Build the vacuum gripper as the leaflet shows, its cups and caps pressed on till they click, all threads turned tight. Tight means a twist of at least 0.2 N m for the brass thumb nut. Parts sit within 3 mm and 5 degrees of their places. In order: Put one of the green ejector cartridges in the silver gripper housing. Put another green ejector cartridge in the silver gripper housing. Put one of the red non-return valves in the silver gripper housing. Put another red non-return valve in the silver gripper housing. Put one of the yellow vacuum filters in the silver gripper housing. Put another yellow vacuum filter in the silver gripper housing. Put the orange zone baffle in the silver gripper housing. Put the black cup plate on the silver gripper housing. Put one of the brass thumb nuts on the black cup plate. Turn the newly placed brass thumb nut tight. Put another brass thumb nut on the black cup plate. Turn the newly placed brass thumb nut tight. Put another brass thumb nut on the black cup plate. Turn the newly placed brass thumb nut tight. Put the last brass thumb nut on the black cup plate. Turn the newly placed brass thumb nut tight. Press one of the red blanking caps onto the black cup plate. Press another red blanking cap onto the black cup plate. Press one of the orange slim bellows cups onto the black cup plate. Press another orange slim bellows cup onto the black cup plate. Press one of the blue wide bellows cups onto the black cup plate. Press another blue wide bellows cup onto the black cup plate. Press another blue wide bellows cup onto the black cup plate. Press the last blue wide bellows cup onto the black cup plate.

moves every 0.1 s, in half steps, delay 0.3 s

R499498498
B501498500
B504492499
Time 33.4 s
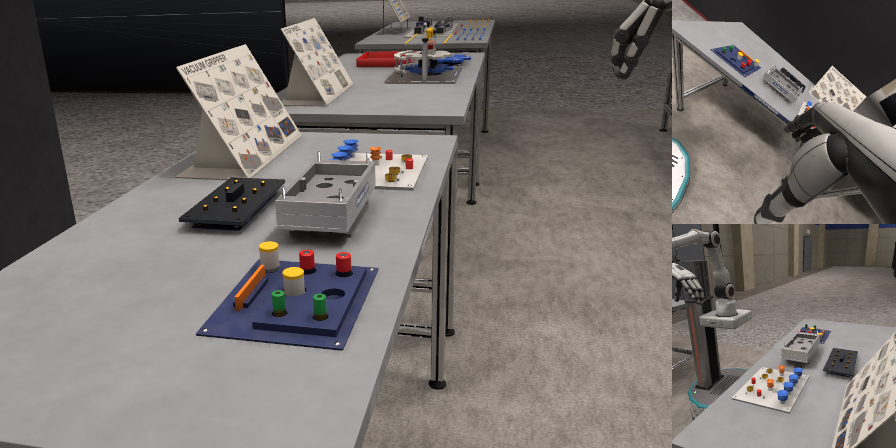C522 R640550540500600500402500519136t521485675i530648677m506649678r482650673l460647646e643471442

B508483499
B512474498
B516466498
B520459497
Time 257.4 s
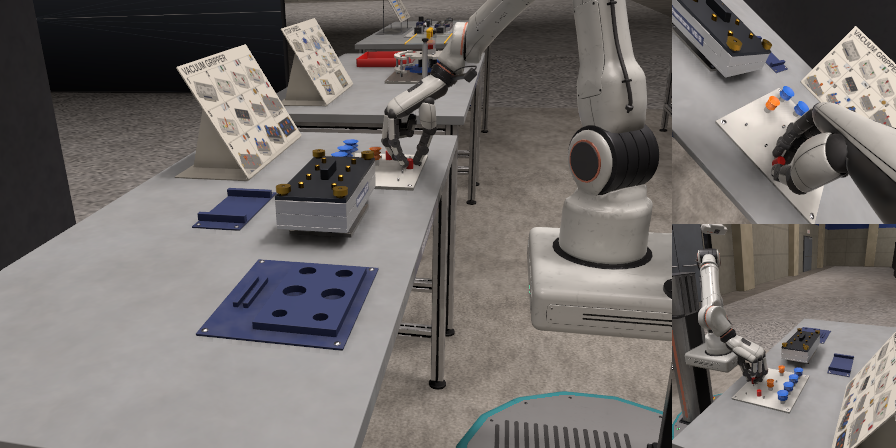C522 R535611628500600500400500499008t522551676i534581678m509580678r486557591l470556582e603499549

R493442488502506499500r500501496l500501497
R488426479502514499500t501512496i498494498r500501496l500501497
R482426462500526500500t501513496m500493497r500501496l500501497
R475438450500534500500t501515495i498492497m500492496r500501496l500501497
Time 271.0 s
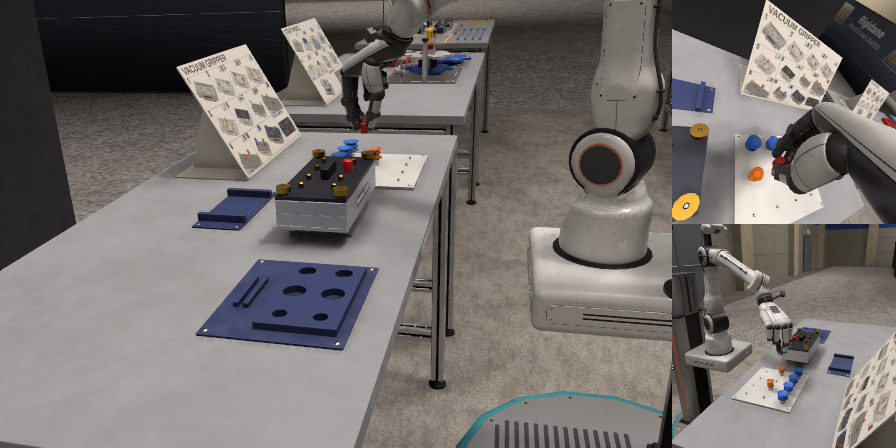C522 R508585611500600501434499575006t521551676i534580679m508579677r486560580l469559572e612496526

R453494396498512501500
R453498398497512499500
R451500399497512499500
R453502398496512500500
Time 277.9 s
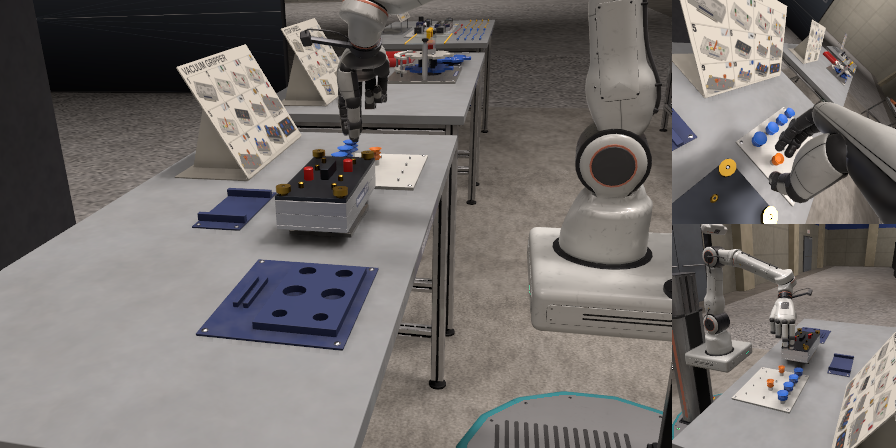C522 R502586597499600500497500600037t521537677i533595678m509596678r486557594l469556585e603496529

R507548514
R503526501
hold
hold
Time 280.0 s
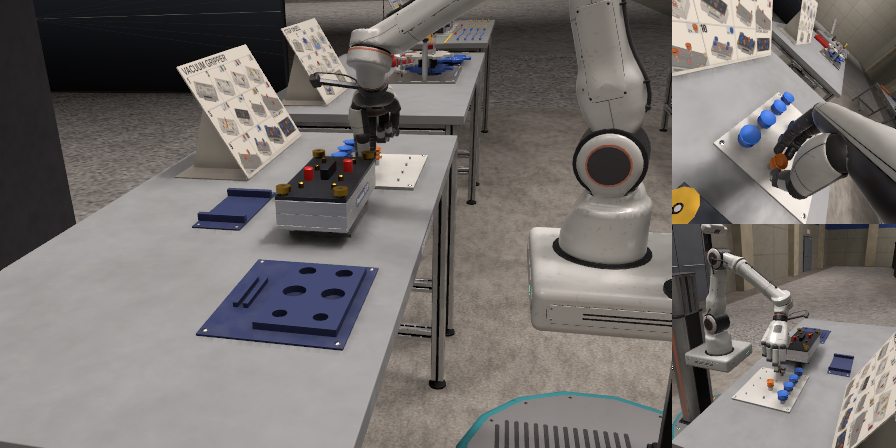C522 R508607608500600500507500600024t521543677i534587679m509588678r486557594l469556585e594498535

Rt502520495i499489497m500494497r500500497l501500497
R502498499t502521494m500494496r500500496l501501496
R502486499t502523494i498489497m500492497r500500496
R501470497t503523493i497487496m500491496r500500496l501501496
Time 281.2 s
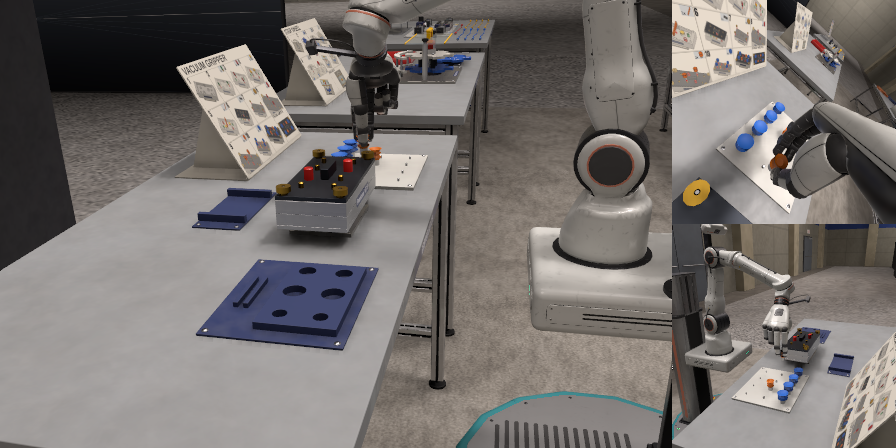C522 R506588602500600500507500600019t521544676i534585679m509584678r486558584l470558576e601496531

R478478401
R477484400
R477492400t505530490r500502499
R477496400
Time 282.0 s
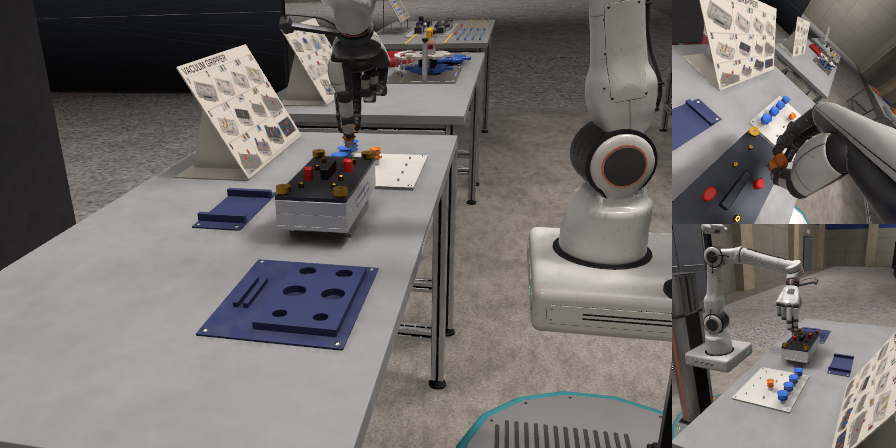C522 R498575564500600502507498600018t520545676i535584678m509584678r486560580l469559572e603496526

R492522467t506531489
R498524488
R502516499
hold
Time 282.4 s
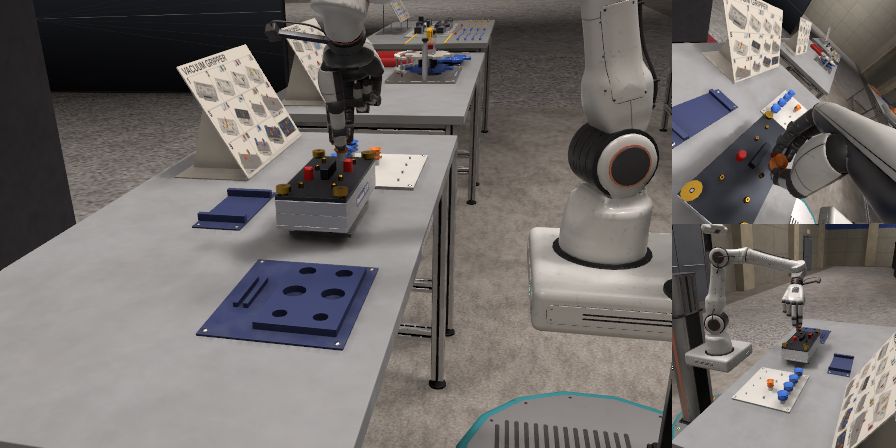C522 R494577544500600501507499600018t521545676i535584678m509584678r486561579l469559572e598497524

hold
hold
hold
R503500501501500502500
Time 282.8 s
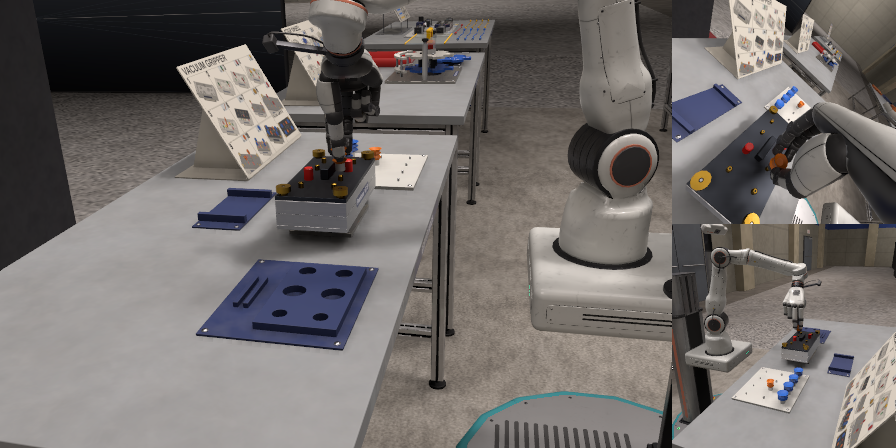C522 R494580542501600500507499600018t521545676i535584678m509584678r486561579l469559572e596497524

hold
R503498501501500504500
R504500500t506530489i495481493
R505502502501500504500
R503508503501500504500
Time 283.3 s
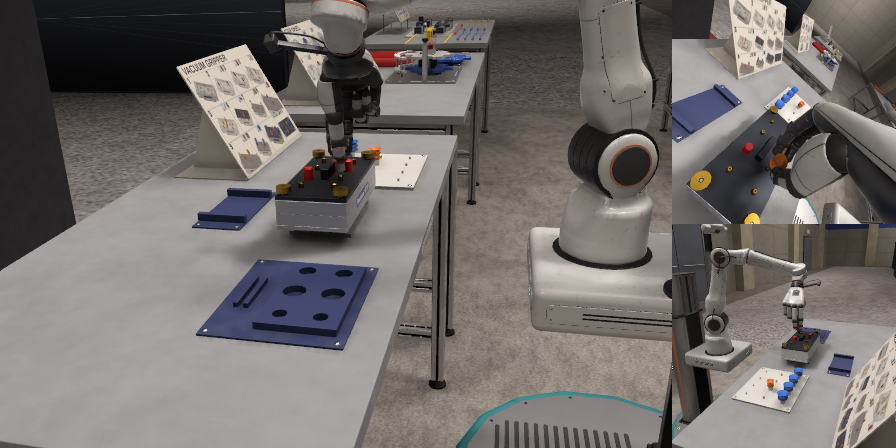C522 R494580542500600501507499600018t521545676i535584678m509584678r486561579l469559572e597497524

R503514501
R502518499
R503518501
R503518501
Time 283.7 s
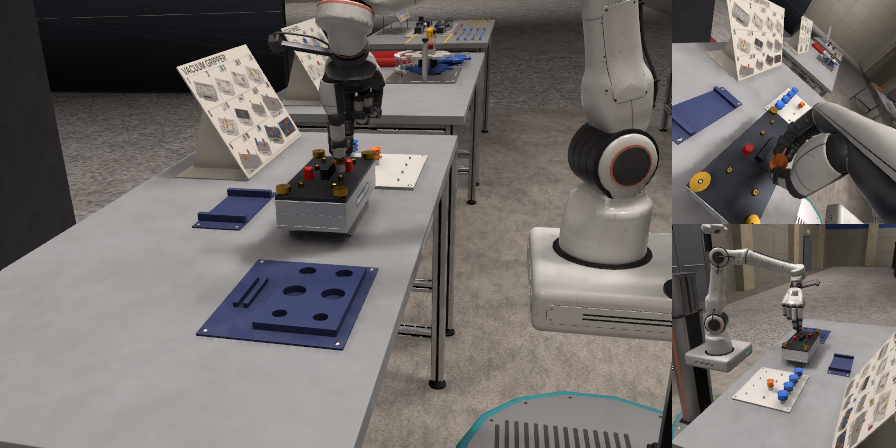C522 R494581543497600502507499600018t522545676i534585679m509584678r486561579l469559572e599497524

R503518501
R503516501
R503522501
R503522501
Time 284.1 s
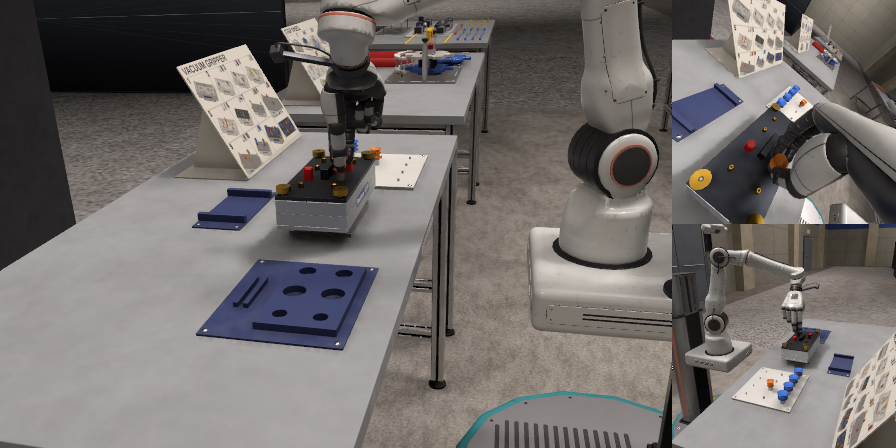C522 R494585543497600502507499600018t522545676i534585678m509584677r486561579l469559572e598497524

Rt503530489i497483494
R503512501
R503504501499500498500
R503498501
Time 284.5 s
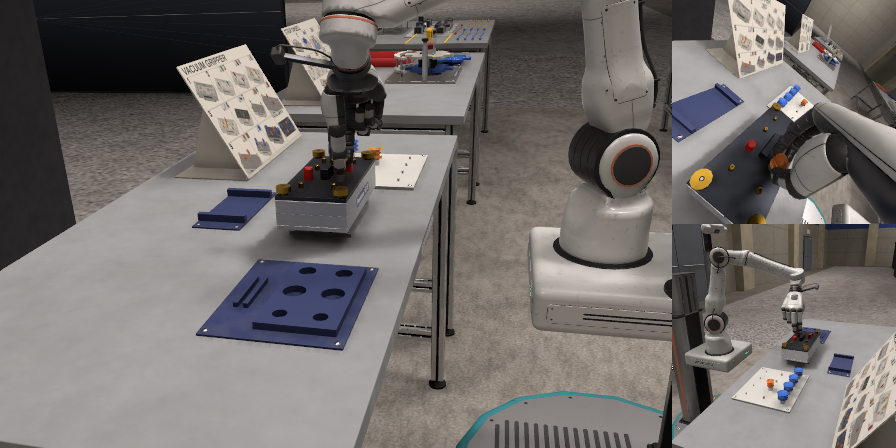C522 R494586543496600502507498600018t522545676i534585678m509584677r486561579l469559572e598497524

R503492501
R503490501
hold
hold
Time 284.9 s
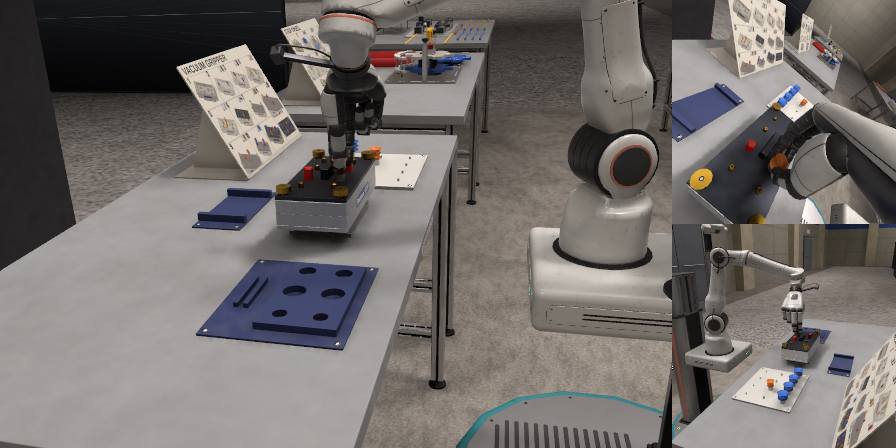C522 R494586543496600502507499600018t522545676i534585678m509584677r486561579l469559572e598497524

Rt501516496i498491497m500493497
Rt501500500i500499500m500499500
Rt500499500i500501500m500501500
Rt500499500i500502500m500502500
Rt500499499i500502499m500502499
Rt500498499i500502499m500502499
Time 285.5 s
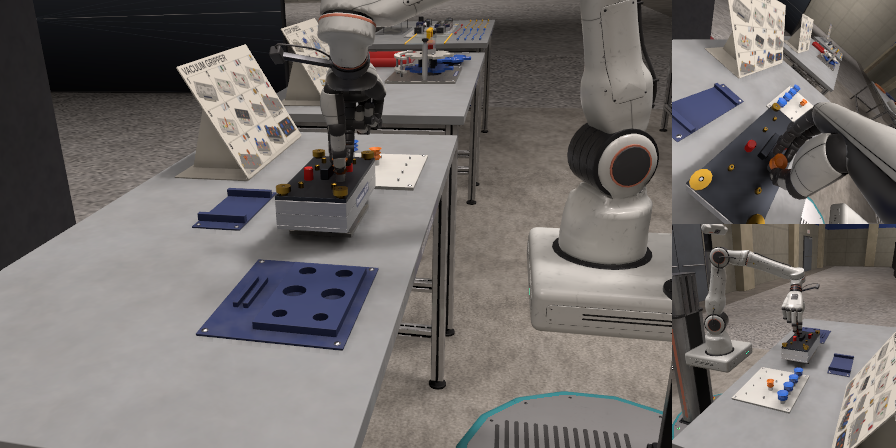C522 R494585543497600502507499600021t522543677i534586679m509585678r486561579l469559572e598497524

Rt500494500i499508500m500508500r500498505l500498504
Ri499507500
Rt500498501i500504500r500497510l501497508
Rt500502500l501498506
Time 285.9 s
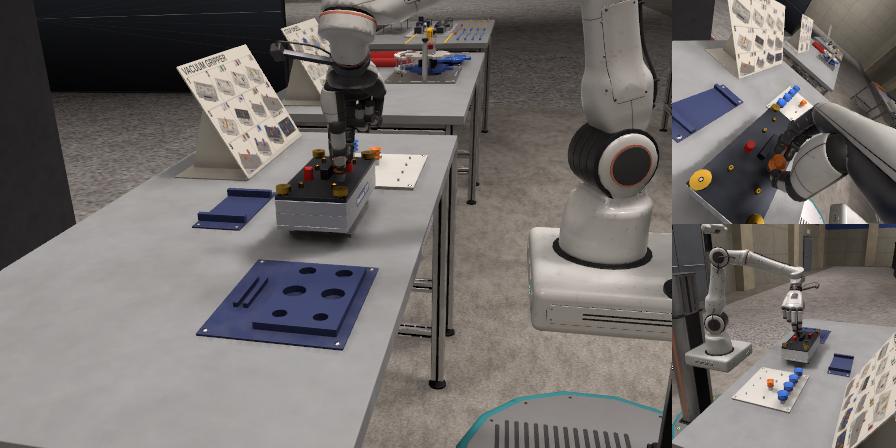C522 R494584543496600502507499600026t522541676i534589678m509587677r486561579l469559572e598497524

R503490501r500500505l501500505
R503474501r500500503l501500502
R503466507t500499500i500501500m500501500r500500503l501500503
R504468518500498500500l500500502
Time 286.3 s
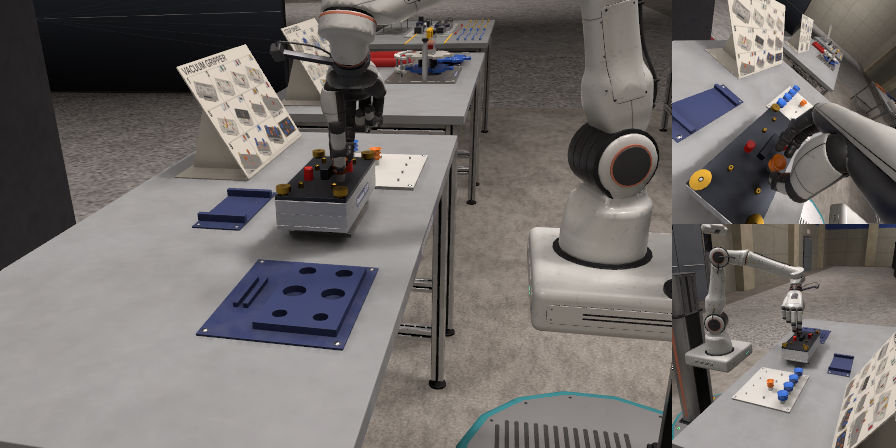C522 R494584543497600502507499600035t522538676i534594678m509594678r486558589l469556581e598497524

R511474541500494500500r500499502l500500502
R519482568500492500500
R523490590499490498500
R525494600499488498500
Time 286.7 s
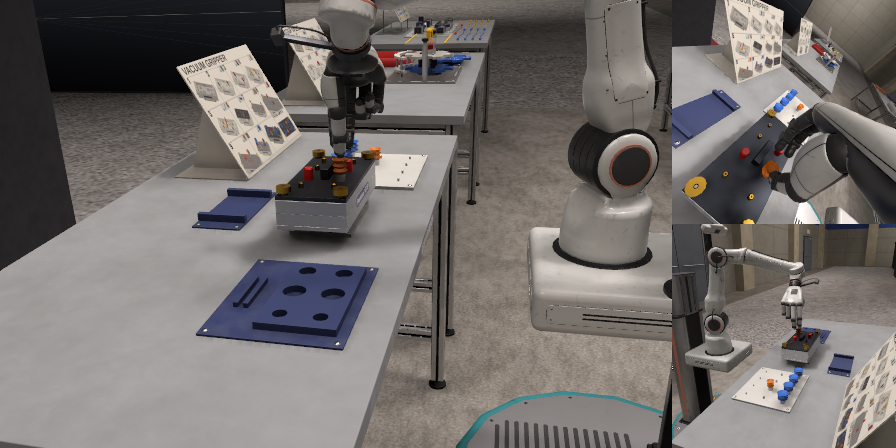C522 R495578545497600502506499600036t522538676i534595678m509595678r486558593l470556584e600496524

R525498602500486500500
R528500603501486502500
R527500601503486501500
R525502602504488499500
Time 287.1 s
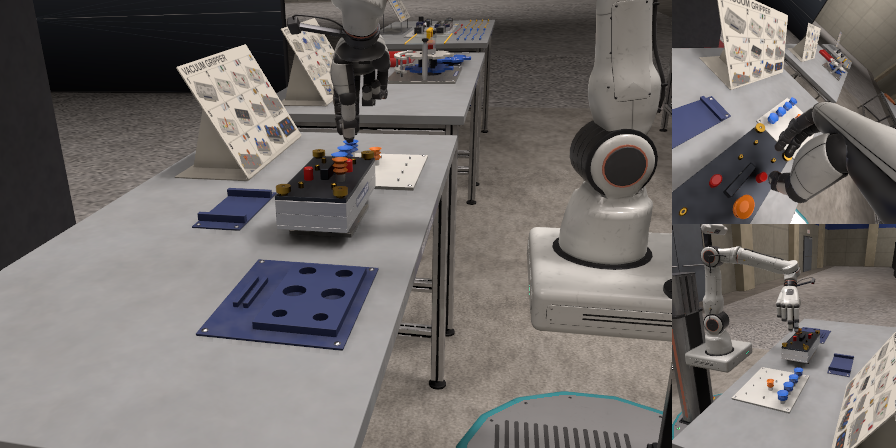C522 R499576564498600500497500600036t522538676i534595678m509595678r486557593l470556584e607496526

R525506602504488499500
R526508603503488501500
R527510601503488501500
R527514601504488500500
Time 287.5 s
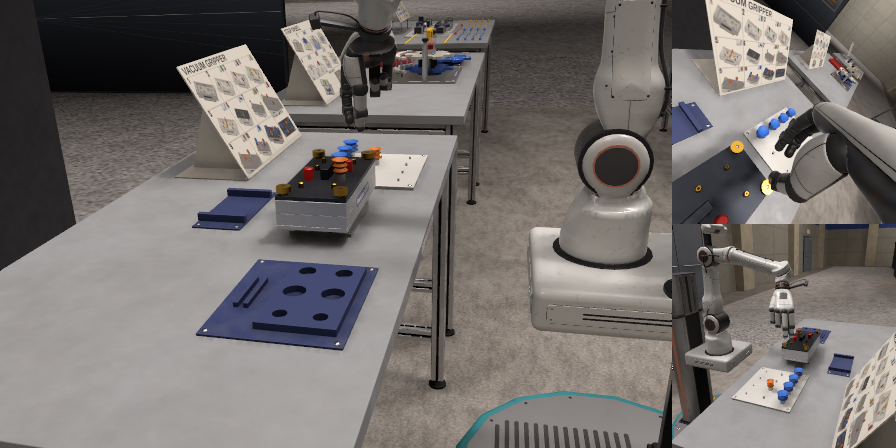C522 R504577586499600499487501599036t522538676i534595678m509595678r486557593l470556584e612496526

R524518600504488500500
R524522600503488501500
R523530596502488499500
R524538593504488499500
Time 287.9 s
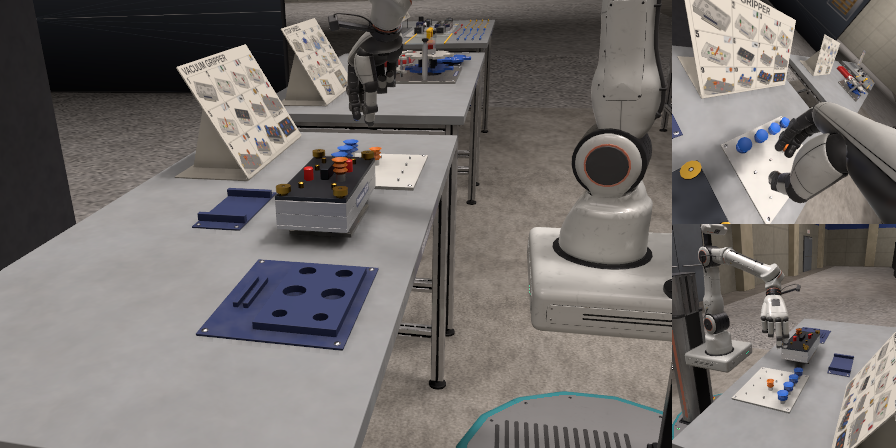C522 R509580608499600499477501597036t522538676i534595678m509595678r486557593l470556584e610496527

R520550582504490500500
R519564568504492500500
R513566546503494501500
R506554521
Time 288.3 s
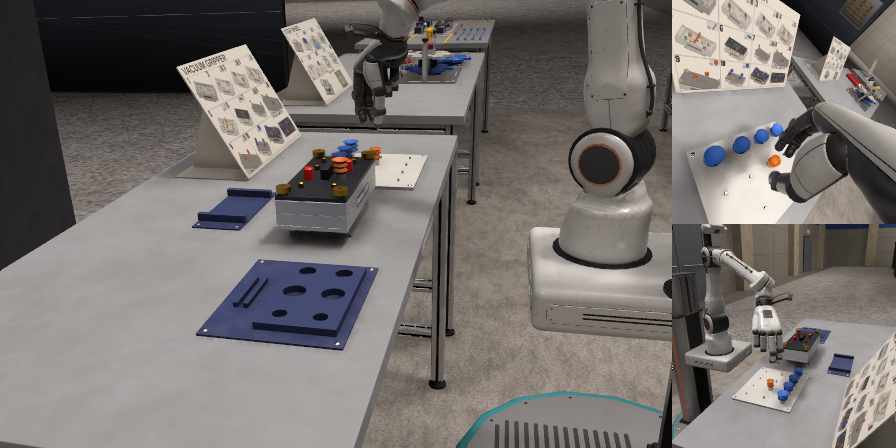C522 R513586627501600498469502595036t522538676i534595678m509595678r486557593l470556584e604496533

R502534506
R502514499
hold
hold
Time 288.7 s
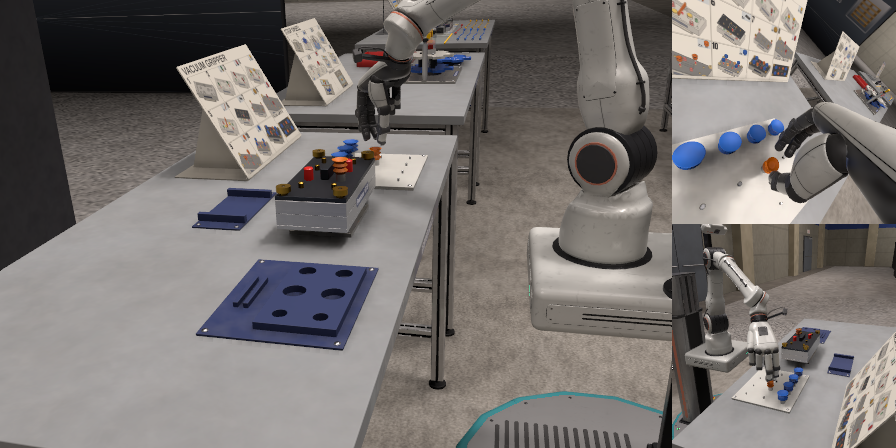C522 R515599638500600499464501593036t522538676i534595678m509595678r486557594l470556584e599498540

R499500498
R497508499
R497520499
R497528499
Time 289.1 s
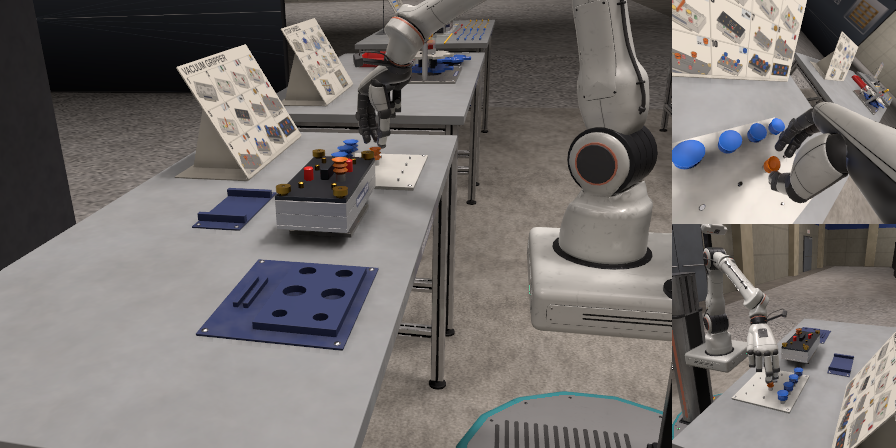C522 R515600638500600500464500593036t522538676i534595678m509595678r486557594l470556584e599498540

R499526498
R501516497
hold
hold
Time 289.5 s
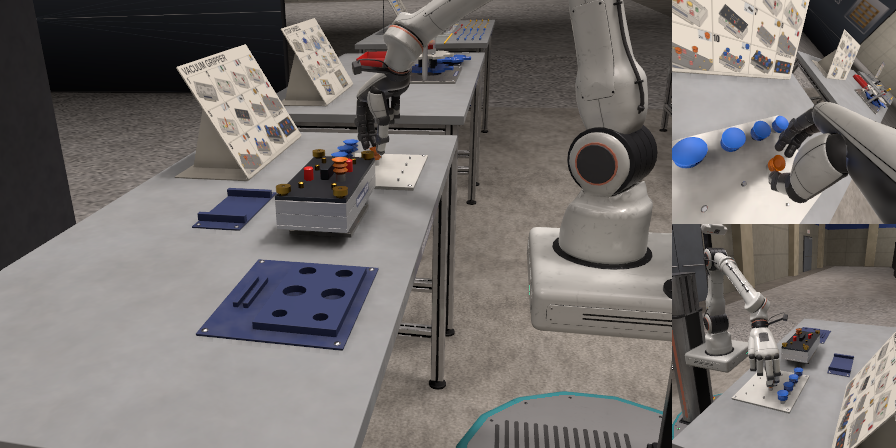C522 R515604638500600500464500593036t522538676i534595678m509595678r486557594l470556584e597498541

hold
Rt500504500i500494500m500495500
hold
Ri500494500m500495500
Rt500503500i500494500m500495500
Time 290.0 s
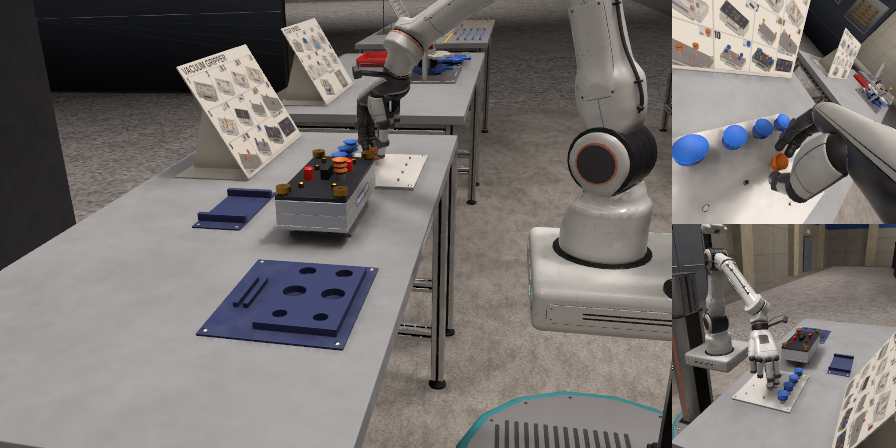C522 R515607637500600500464500593036t522538676i534595678m509595678r486557594l470556584e597498542

Rt500503500i500494500m500495500
Ri500494500m500495500
Rt500499500i499499499m500495499
Rt500506499i499496499m500497499
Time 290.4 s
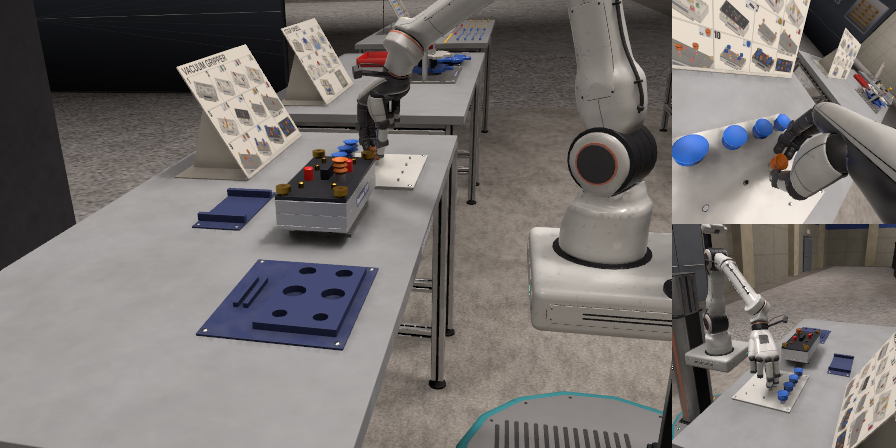C522 R515606637500600500464500593024t522542676i534587678m509588678r486557594l470556584e597498542

Rt501519495i498491497m500493497r500501497l501500497
Rt502529491i498487496m499490495r500500496
R500492500t502522493i498489496m499491495r500500496l501501496
R500478500t502522493i498488496m499490495r500500496l501501496
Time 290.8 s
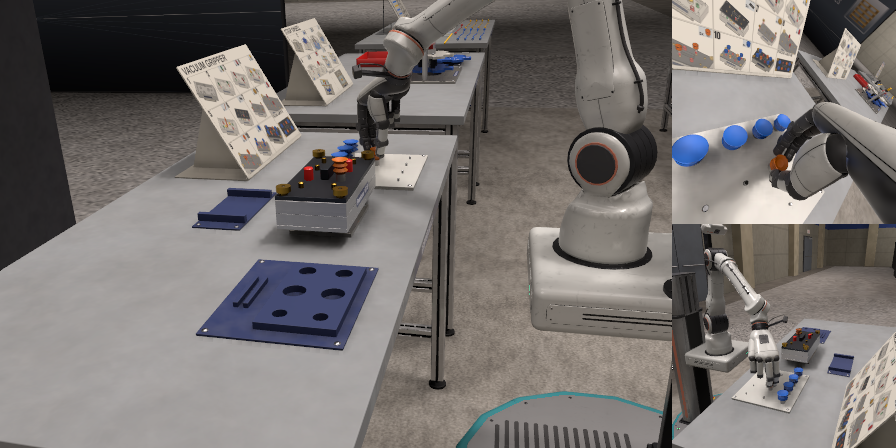C522 R515606637500600500464500593022t522542677i534585678m509585678r486557593l470556584e597498542

R500456496t502521494r500500496
R498438488r500501496l500501497
R490426474t502523493i497487496m500489496r500501496l500501497
R481422454t502526491i497486495m500487495r499501496l500501497
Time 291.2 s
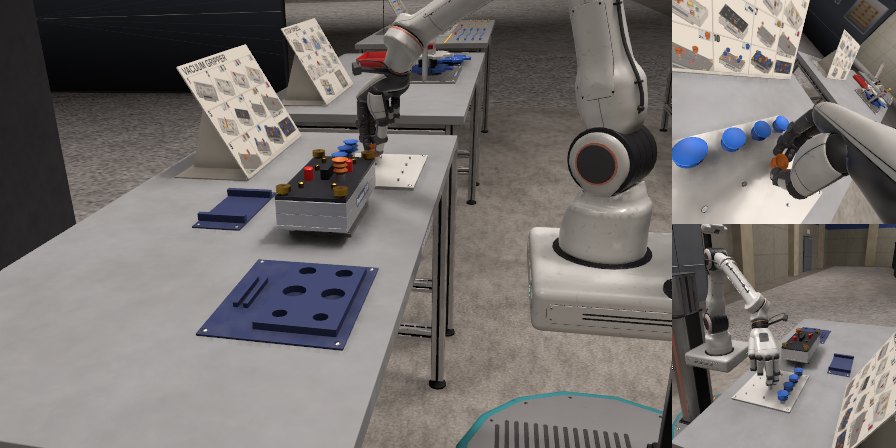C522 R514605637500600500464500593019t522544676i534584678m508585677r486557589l470557580e597498541

R471428434t503529490i497484494m500486494r499501496l500501497
R466440421t503530490r499501497l500501497
R463456413r500501497
R459466408r500502498l500501498
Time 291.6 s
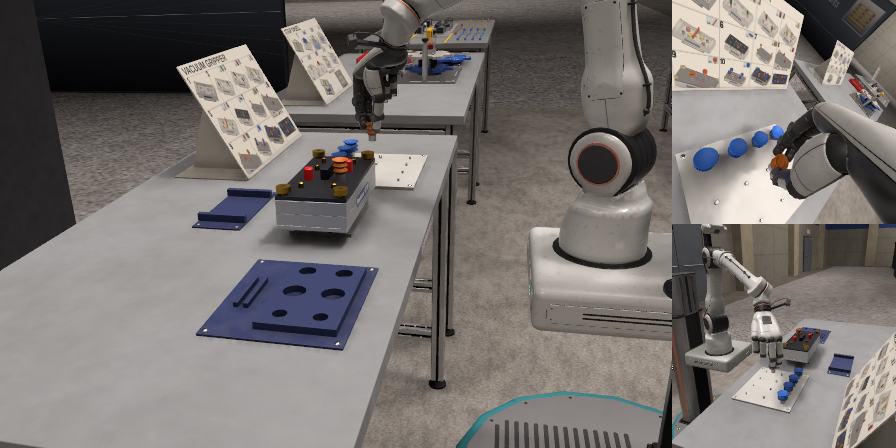C522 R512588630500600500464500593019t522544676i534584678m508585678r486558583l470558575e602497535

R458474405
R458480405
R459486402r499502499
R457490403
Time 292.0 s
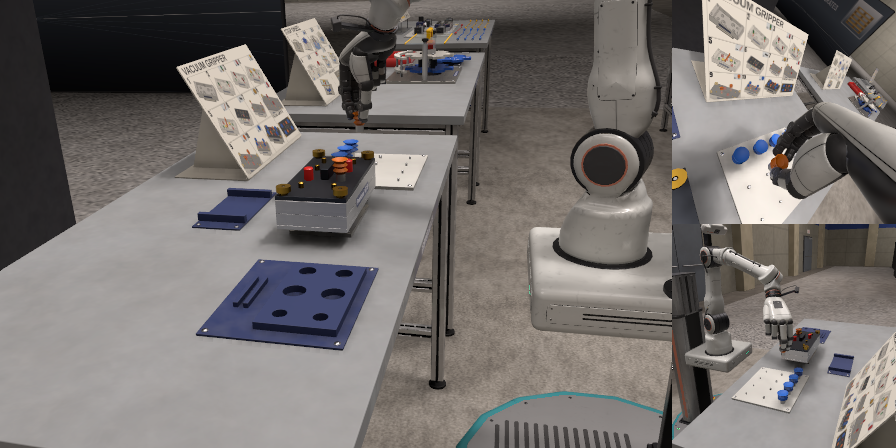C522 R505579614500600501465499593018t522544676i534584678m509585678r486559580l469559573e607496529

R457492403
R457496403
R460498404
R459500402
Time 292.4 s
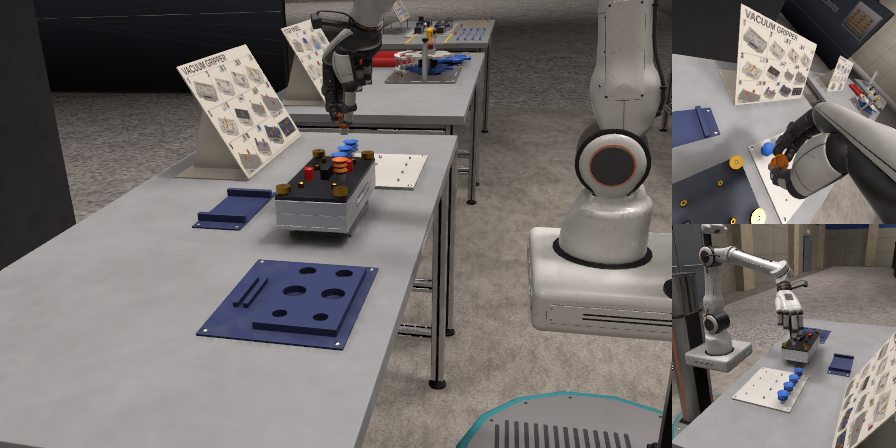C522 R495576590500600501465499593018t522544676i534584678m509585678r485561579l469560572e608496527

R463506411
R469512428
R480518452
R492526478498500501500
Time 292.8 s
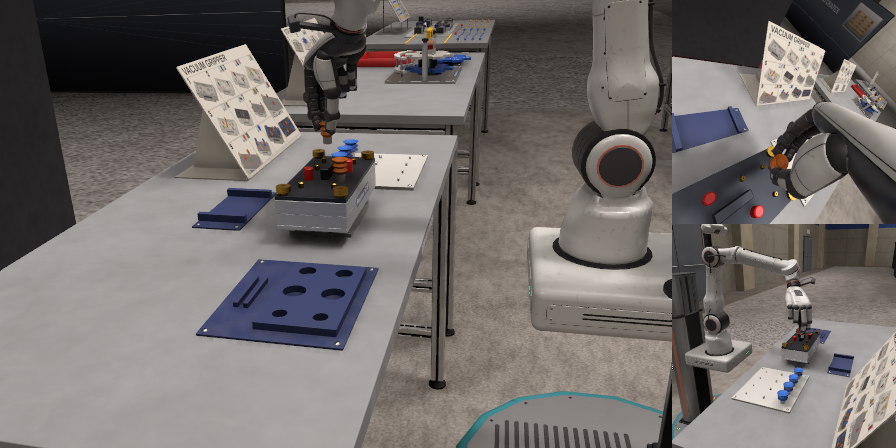C522 R486575569500600501464499593018t522545676i534583678m509585678r485561579l469560572e605496527

R498522494
hold
hold
hold
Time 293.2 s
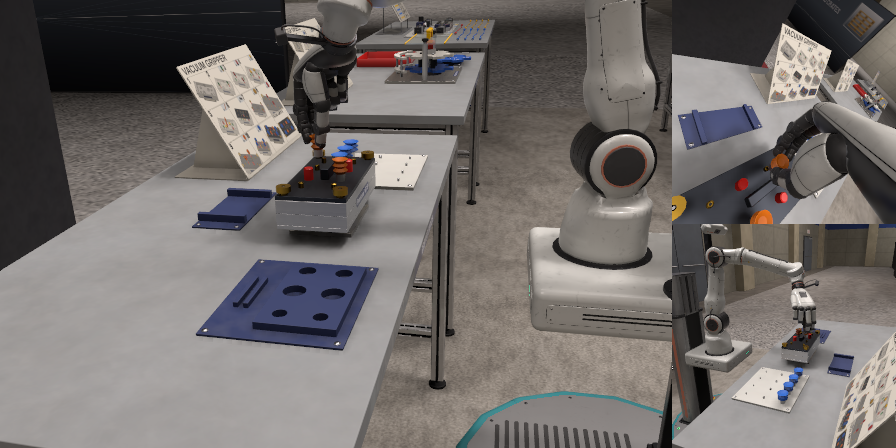C522 R483579561500600501465499594018t522545676i534583678m509585678r485561579l469560572e601496527

R500500500
R500502500503500501500
R500506500
R500512500503500501500
